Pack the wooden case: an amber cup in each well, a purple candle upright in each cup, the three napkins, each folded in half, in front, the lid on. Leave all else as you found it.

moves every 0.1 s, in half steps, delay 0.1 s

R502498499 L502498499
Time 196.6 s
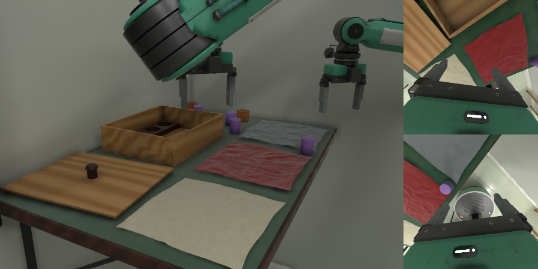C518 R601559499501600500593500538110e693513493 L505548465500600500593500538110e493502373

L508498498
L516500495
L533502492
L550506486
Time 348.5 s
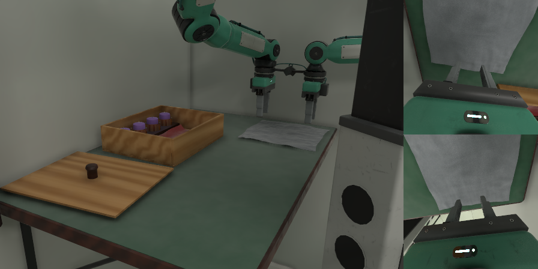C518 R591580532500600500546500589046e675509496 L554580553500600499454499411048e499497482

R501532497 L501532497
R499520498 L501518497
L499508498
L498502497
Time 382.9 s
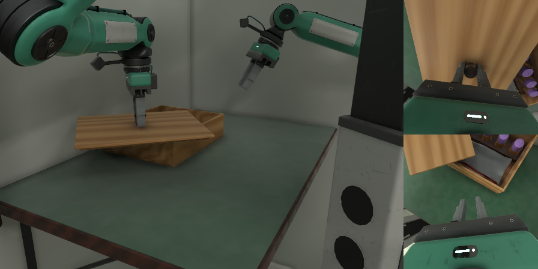C518 R531544505451587490479500598024e648519503 L464560466501600500465500594029e446500375

L519494554500472500500e524544555
L518496557500472500500e525542557
L515496559500474500500e529540560
L518494560501474502500e530536561
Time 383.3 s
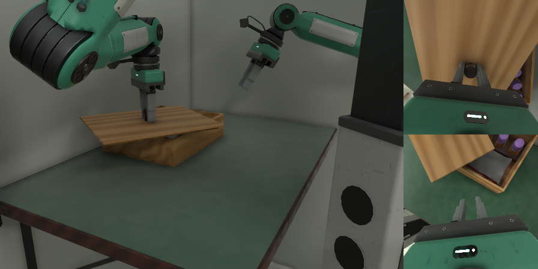C518 R531544505451587490479500598024e648519503 L467560478501600500446501584029e452509387

L518494560501472502500
L516494558502472499500
L516496558502474499500
L516496558500474500500
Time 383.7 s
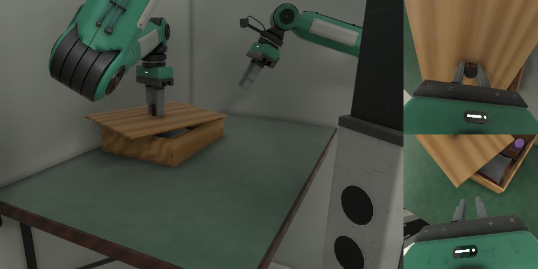C518 R531544505451587490479500598024e648519503 L470560492501600500429500571029e459516399

L515496556500474500500
L514494557501474502500
L513496555501476502500
L511498552500480500500e520508556
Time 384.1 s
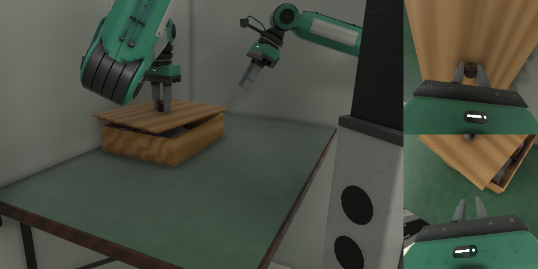C518 R532544505451587490479500598024e648519503 L472560504500600500417500556029e466520412

L507502547502486499500e514504550
L504502542503490501500e513500544
L505502535500492500500e511500538
L503500524500494500500e507498531
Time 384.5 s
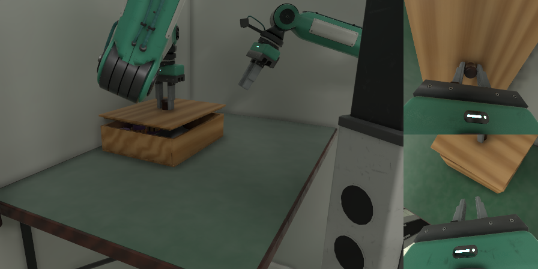C518 R532544505451587490479500598024e648519503 L473561513500600500412500548029e469521421

L502500515
L501496509
L500496504
hold
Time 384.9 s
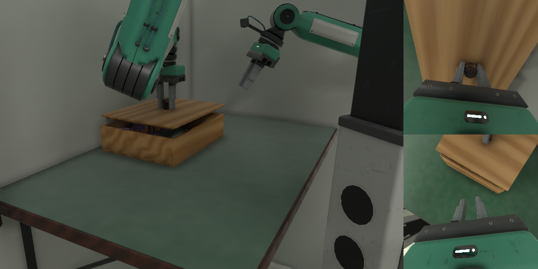C518 R532544505451587490479500598024e648519503 L473562516500600500412500547029e470521424

L502496499500498500500
hold
hold
L501496497
L500500496
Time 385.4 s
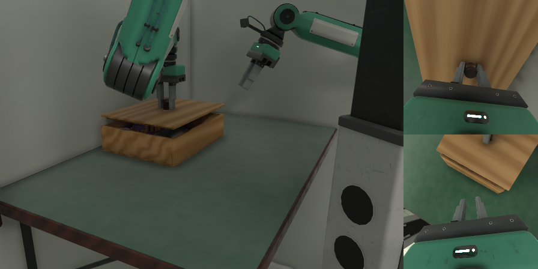C518 R532544505451587490479500598024e648519503 L473562516500600500411500546029e470521424

L499504494
L498508492
L499510494
L498510497501498502500
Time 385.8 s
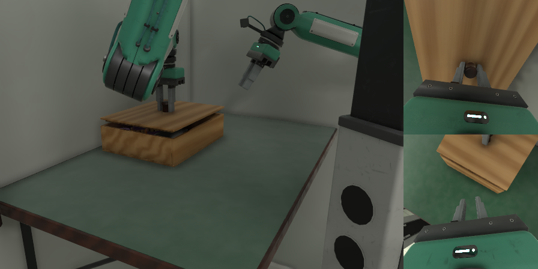C518 R532544505451587490479500598024e648519503 L473565515501600500411500546029e470521423

L499506498
L502502499
hold
hold
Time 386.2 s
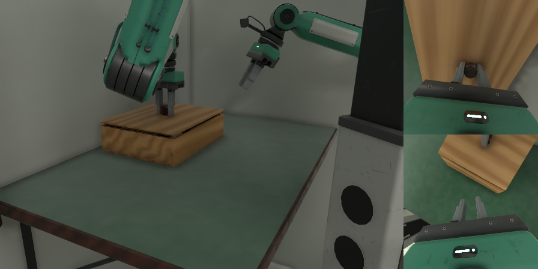C518 R532544505451587490479500598024e648519503 L473566515500600500411500545029e470521422

hold
L502496499
L502498499
L502500499500502500500
L502500499
L502502499
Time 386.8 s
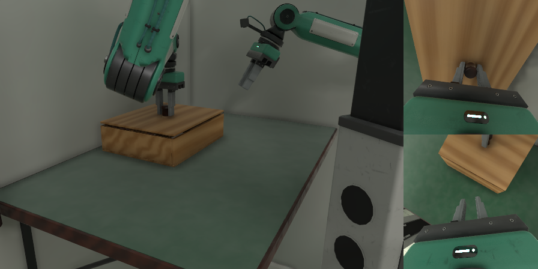C518 R532544505451587490479500598024e648519503 L473567515500600500411500546029e471521422

L501502497
L501504497
L499504498
L502502499
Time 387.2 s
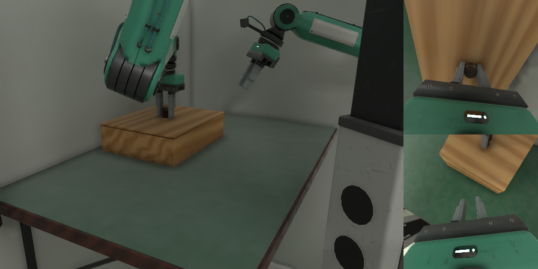C518 R532544505451587490479500598024e648519503 L473568515500600501411500546029e471521422

L502504499
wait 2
L502506499
L502510499
L502512499
L502514499
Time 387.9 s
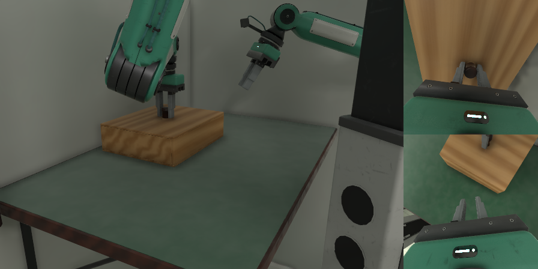C518 R532544504451587490479500598024e648518503 L473568515500600501411500546029e471521422

L502516499
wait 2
L502518499
L502520499
L502522499
L502524499
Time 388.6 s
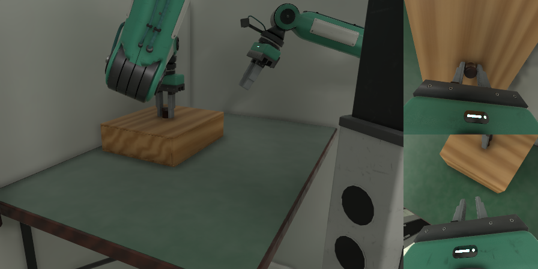C518 R532544504451587490479500598024e648518503 L473568515500600501411499546029e471521423

L501526497
L501524497
hold
hold
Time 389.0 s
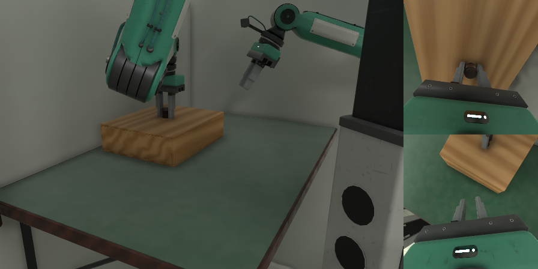C518 R532544504451587490479500598024e648519503 L473569515500600501411499546029e471521422

L501526497
L501528497
L501532497
L501536497
hold
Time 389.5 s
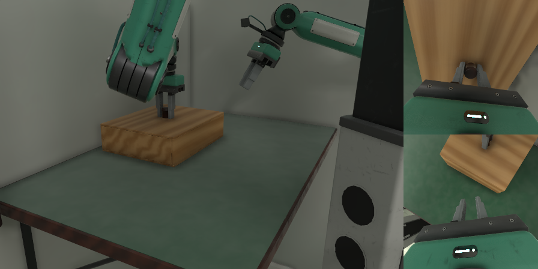C518 R532544504451587490479499598024e648518503 L473569515500600501411500546029e471521423

hold
L501528497
L501518497
L501508497e495498496
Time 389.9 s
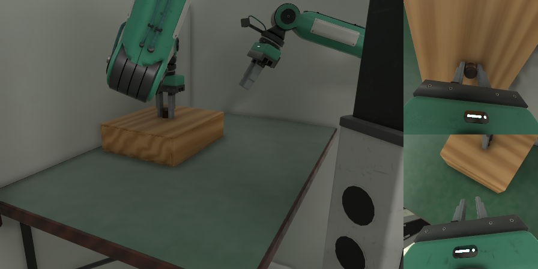C518 R532544504451587490479500598024e648519503 L473569515500600501411500546029e471522422

L501500497
L501498497
hold
hold
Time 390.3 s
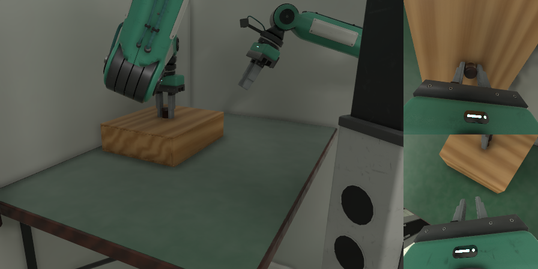C518 R532544505451587490479500598024e648519503 L473569516500600501411500546029e471521422

L501500497500500500526
hold
hold
hold
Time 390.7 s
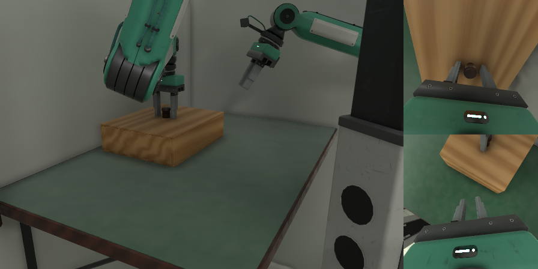C518 R532544505451587490479500598024e648518503 L473569515500600501411500546055e470521422

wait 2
L502492499500500500503
L502484499500500500512
L502468499
L501454497500500500509
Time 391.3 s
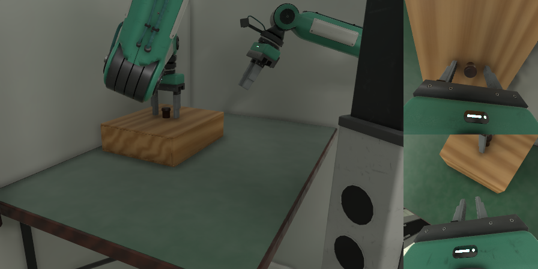C518 R532544505451587490479500598024e648518503 L473567515500600501411500546067e470521422

L500450493501504502500
L501456486501508502509
L501466471504516502500
L500478458505522504508e470492458
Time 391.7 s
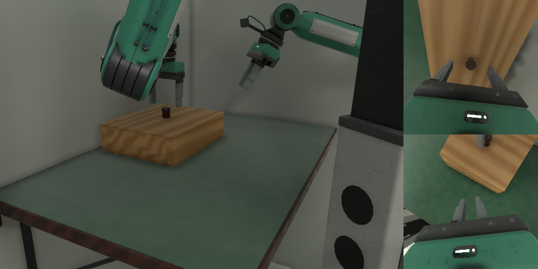C518 R532544505451587490479500598024e648518503 L473557514499600502413498549085e468520420

L502488445505528504500
L501492441508532505509
L501492441508534505500
L501492441506532506507
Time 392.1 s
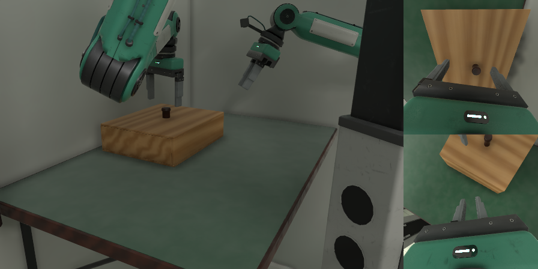C518 R532544505451587490479500598024e648519503 L473554502496600507426492567102e461518406

L501492441506532506500
L500494439506532506500
L498494436506532506500e462462430
L497496429505532509500e459454424
